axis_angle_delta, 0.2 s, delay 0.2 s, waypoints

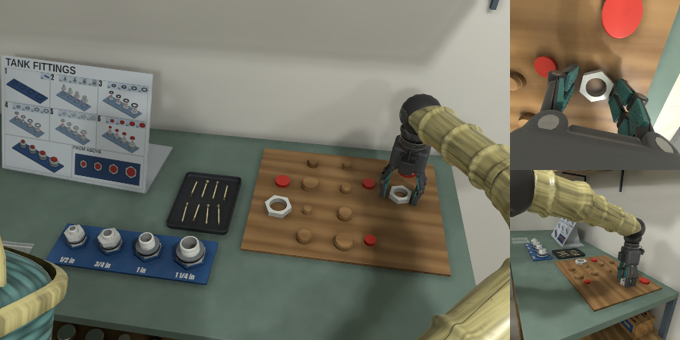R 846 -491 30, 0 0 -100, -26 -96 0, 65. Base. Camera -39 -262 869, 73 11 -67, 14 -99 -1

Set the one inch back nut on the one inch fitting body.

position: 0.0 0.0 0.1; gripper: 4.5
base: 0.0 0.0 0.0
